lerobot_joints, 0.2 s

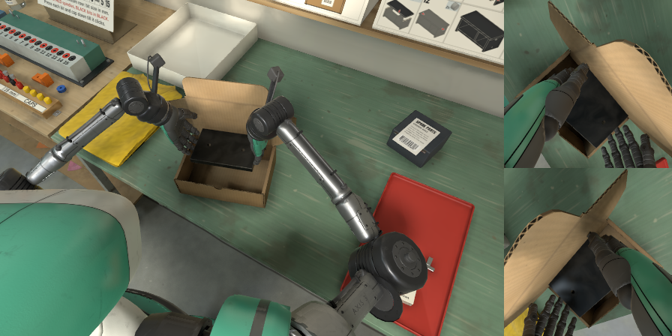R joints 64 39 -54 102 68 -77 138, 551 -35 191, 17 88 -45, 30 -48 -82, 29, tips 55 104 74, 27 143 97, 4 152 103, -18 144 99, -40 123 85. L joints 61 32 -48 101 64 -83 136, 549 14 192, 15 -88 -46, -30 -48 82, 30, tips 56 -104 74, 27 -143 97, 5 -154 101, -18 -146 97, -40 -123 85. Torso joints 261. Base. Camera 43 -237 838, 53 17 -83, 21 -98 -6
{"right_j1.pos": 64.1, "right_j2.pos": 38.6, "right_j3.pos": -53.5, "right_j4.pos": 102.1, "right_j5.pos": 68.0, "right_j6.pos": -77.3, "right_j7.pos": 137.7, "right_grip.pos": 30, "right_thumb_x.pos": 55.4, "right_thumb_y.pos": 103.8, "right_thumb_z.pos": 74.1, "right_index_x.pos": 26.7, "right_index_y.pos": 143.3, "right_index_z.pos": 96.6, "right_middle_x.pos": 4.2, "right_middle_y.pos": 152.4, "right_middle_z.pos": 102.8, "right_ring_x.pos": -17.7, "right_ring_y.pos": 143.8, "right_ring_z.pos": 98.5, "right_little_x.pos": -39.9, "right_little_y.pos": 122.6, "right_little_z.pos": 85.0, "left_j1.pos": 60.6, "left_j2.pos": 32.3, "left_j3.pos": -48.4, "left_j4.pos": 100.5, "left_j5.pos": 63.7, "left_j6.pos": -82.6, "left_j7.pos": 136.4, "left_grip.pos": 31, "left_thumb_x.pos": 55.9, "left_thumb_y.pos": -103.6, "left_thumb_z.pos": 74.5, "left_index_x.pos": 26.6, "left_index_y.pos": -143.2, "left_index_z.pos": 97.4, "left_middle_x.pos": 4.7, "left_middle_y.pos": -154.1, "left_middle_z.pos": 100.9, "left_ring_x.pos": -17.6, "left_ring_y.pos": -145.7, "left_ring_z.pos": 96.6, "left_little_x.pos": -40.0, "left_little_y.pos": -122.6, "left_little_z.pos": 85.1, "t1.pos": 260.9, "forward.pos": 0.0, "left.pos": 0.0, "turn_left.pos": 0.0}

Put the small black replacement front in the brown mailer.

{"right_j1.pos": 63.7, "right_j2.pos": 38.6, "right_j3.pos": -53.3, "right_j4.pos": 102.1, "right_j5.pos": 68.4, "right_j6.pos": -76.6, "right_j7.pos": 137.6, "right_grip.pos": 28, "right_thumb_x.pos": 55.8, "right_thumb_y.pos": 103.1, "right_thumb_z.pos": 74.1, "right_index_x.pos": 26.8, "right_index_y.pos": 143.4, "right_index_z.pos": 96.5, "right_middle_x.pos": 4.3, "right_middle_y.pos": 147.7, "right_middle_z.pos": 107.7, "right_ring_x.pos": -17.5, "right_ring_y.pos": 140.3, "right_ring_z.pos": 102.3, "right_little_x.pos": -39.9, "right_little_y.pos": 122.7, "right_little_z.pos": 84.9, "left_j1.pos": 60.3, "left_j2.pos": 32.3, "left_j3.pos": -48.1, "left_j4.pos": 100.6, "left_j5.pos": 64.0, "left_j6.pos": -81.8, "left_j7.pos": 136.3, "left_grip.pos": 30, "left_thumb_x.pos": 55.3, "left_thumb_y.pos": -103.6, "left_thumb_z.pos": 75.0, "left_index_x.pos": 26.6, "left_index_y.pos": -143.3, "left_index_z.pos": 97.2, "left_middle_x.pos": 5.4, "left_middle_y.pos": -150.4, "left_middle_z.pos": 105.0, "left_ring_x.pos": -16.9, "left_ring_y.pos": -142.7, "left_ring_z.pos": 100.6, "left_little_x.pos": -40.3, "left_little_y.pos": -122.3, "left_little_z.pos": 85.5, "t1.pos": 260.9, "forward.pos": 0.0, "left.pos": 0.1, "turn_left.pos": 0.0}
